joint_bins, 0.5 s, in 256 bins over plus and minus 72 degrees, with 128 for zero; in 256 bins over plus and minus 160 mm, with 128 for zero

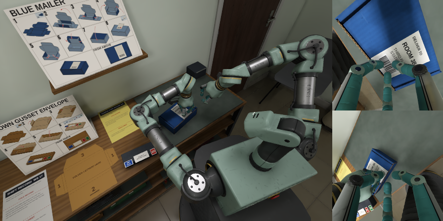R joints 138 25 -118 123 -100 62 54, 462 -47 205, 44 20 -87, -80 -35 -49, 21, tips 0 -19 146, 16 10 146, -16 9 147. L joints 94 21 -83 98 -127 120 60, 487 58 91, 1 0 -100, 91 41 1, 22, tips 0 19 147, 16 -9 146, -17 -10 147. Torso joints 288. Base. Camera -77 323 862, 62 -16 -77, -32 -94 -6

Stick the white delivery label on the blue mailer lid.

128 128 128 128 128 128 128 39 128 128 128 128 128 128 128 128 128 133 127 131 126 129 134 124 41 128 128 128 128 128 128 128 128 128 128 128 128 128
